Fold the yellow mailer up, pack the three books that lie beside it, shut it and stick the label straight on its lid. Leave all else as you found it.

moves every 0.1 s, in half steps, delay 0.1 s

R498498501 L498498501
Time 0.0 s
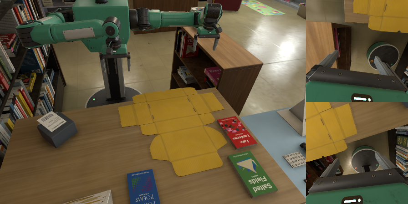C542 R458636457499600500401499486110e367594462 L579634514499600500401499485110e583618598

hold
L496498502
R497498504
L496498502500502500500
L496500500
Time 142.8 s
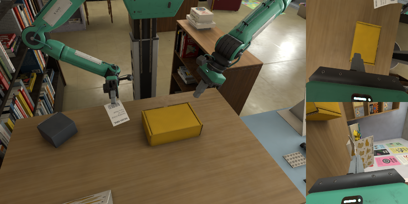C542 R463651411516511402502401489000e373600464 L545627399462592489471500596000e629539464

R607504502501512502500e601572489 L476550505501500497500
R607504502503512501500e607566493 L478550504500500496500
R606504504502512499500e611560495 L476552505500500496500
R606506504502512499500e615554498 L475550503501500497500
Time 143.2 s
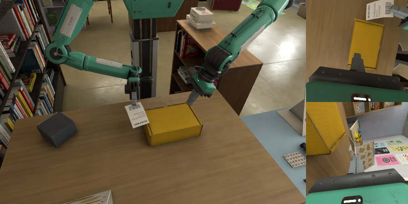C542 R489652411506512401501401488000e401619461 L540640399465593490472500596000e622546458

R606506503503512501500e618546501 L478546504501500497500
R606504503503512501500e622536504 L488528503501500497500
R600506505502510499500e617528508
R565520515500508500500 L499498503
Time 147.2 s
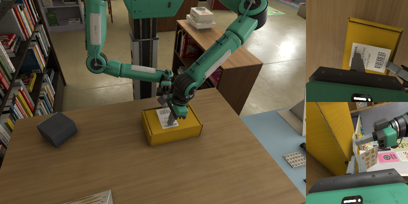C542 R518663420494514401500401486011e432631469 L523665397480598494472500596000e597560446

R488464535e485504514 L500496509
R487452537e479510535 L497476517
R492460526e487508528 L489474541
L482490560
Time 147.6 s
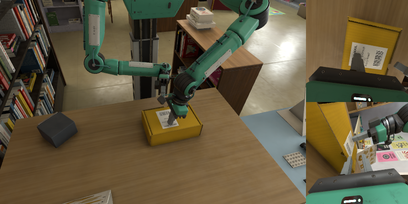C542 R516655428494515401500401485030e428633474 L523663399480598494472500596000e599556446

L487520546
R500498500 L493538519
L498530505
L499514503
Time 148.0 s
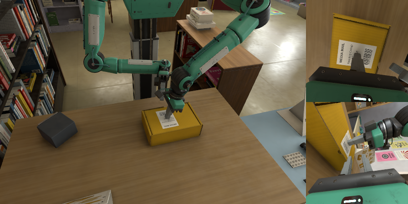C542 R516654429494514401500401486030e428633474 L521666406480598494472500596000e599558446

L498494505e499494498
L495474513e503476496
L488472535
L482490555
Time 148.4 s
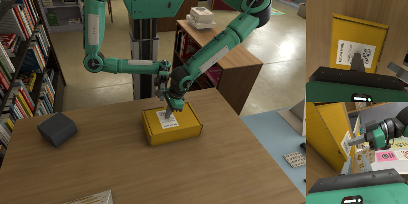C542 R516654429494514401500401486030e428633474 L520664407480598494472500596000e599556446

L486520545
L494538520
L500530504
L499516503
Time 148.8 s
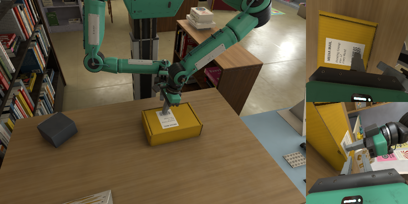C542 R516654429494514401500401486030e428633474 L518666415480598494471500596000e599557446

hold
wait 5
R500500500
hold
L499516503500500500500
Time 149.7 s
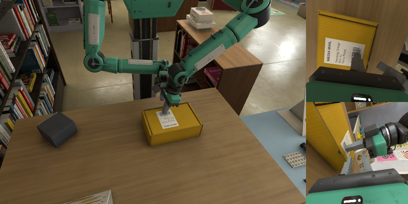C542 R516654429494514401500401486030e428633474 L518666415480598494472500596000e599557446

hold
hold
R472484489505488502515 L499500503
R445470478512476501530 L499484503e501486497
R432464473514472502500 L498468501
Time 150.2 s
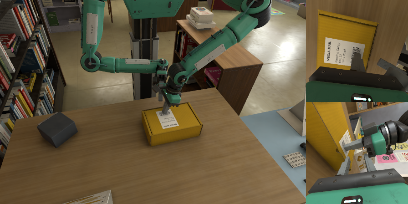C542 R512653428500517402502402483052e424632473 L518665415479598494471500596000e599557446

R431456471512472501516 L508466507499500498530
R434462478512472501500 L528442511
R437464479512472503515e388422461 L553428519498502501540
R439466478514472502500e391410462 L573432527498502501533e572442534
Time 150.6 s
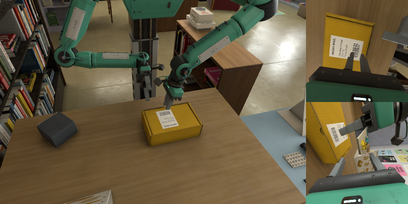C542 R496644421523529407508404473090e392616463 L524653417480598494471500596040e607547448

R443466479512474501500 L580444533500500500532e573448540
R463478489507482501500 L584452535e577458549
L587456538500500500519e577464558
R501498502 L590460539e586480572
